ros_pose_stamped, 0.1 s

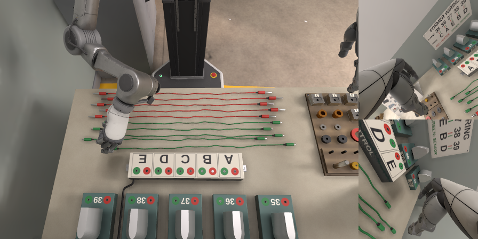R 644 -271 125, 2 -68 -74, 100 3 0, 51, tips 11 2 134, 16 92 136, 6 47 80, -11 43 72. L 591 351 423, 0 20 -98, -100 0 0, 52, tips 11 -2 134, 16 -92 135, 6 -47 80, -11 -43 71. Base. Camera 888 8 844, -40 -4 -92, -1 100 -4
right_pose: {position: {x: 0.6437, y: -0.2708, z: 0.1255}, orientation: {x: 0.649, y: 0.669, z: -0.253, w: 0.260}}
right_gripper: {position: 0.0514}
right_thumb: {thumb_x: 0.0106, thumb_y: 0.0020, thumb_z: 0.1340}
right_index: {index_x: 0.0165, index_y: 0.0918, index_z: 0.1355}
right_middle: {middle_x: 0.0064, middle_y: 0.0474, middle_z: 0.0805}
right_ring: {ring_x: -0.0108, ring_y: 0.0432, ring_z: 0.0718}
left_pose: {position: {x: 0.5907, y: 0.3514, z: 0.4234}, orientation: {x: -0.705, y: 0.702, z: 0.073, w: 0.070}}
left_gripper: {position: 0.0517}
left_thumb: {thumb_x: 0.0106, thumb_y: -0.0019, thumb_z: 0.1341}
left_index: {index_x: 0.0163, index_y: -0.0924, index_z: 0.1355}
left_middle: {middle_x: 0.0064, middle_y: -0.0473, middle_z: 0.0804}
left_ring: {ring_x: -0.0110, ring_y: -0.0434, ring_z: 0.0711}
base: {forward: 0.0000, left: 0.0000, turn_left: 0.000}

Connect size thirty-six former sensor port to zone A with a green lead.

right_pose: {position: {x: 0.6435, y: -0.2716, z: 0.1130}, orientation: {x: 0.650, y: 0.667, z: -0.254, w: 0.260}}
right_gripper: {position: 0.0405}
right_thumb: {thumb_x: 0.0122, thumb_y: 0.0097, thumb_z: 0.1340}
right_index: {index_x: 0.0165, index_y: 0.0812, index_z: 0.1354}
right_middle: {middle_x: 0.0064, middle_y: 0.0473, middle_z: 0.0805}
right_ring: {ring_x: -0.0105, ring_y: 0.0427, ring_z: 0.0722}
left_pose: {position: {x: 0.5955, y: 0.3552, z: 0.3709}, orientation: {x: -0.702, y: 0.696, z: 0.107, w: 0.106}}
left_gripper: {position: 0.0405}
left_thumb: {thumb_x: 0.0121, thumb_y: -0.0097, thumb_z: 0.1341}
left_index: {index_x: 0.0163, index_y: -0.0814, index_z: 0.1355}
left_middle: {middle_x: 0.0064, middle_y: -0.0472, middle_z: 0.0804}
left_ring: {ring_x: -0.0111, ring_y: -0.0434, ring_z: 0.0710}
base: {forward: -0.0001, left: 0.0001, turn_left: 0.000}
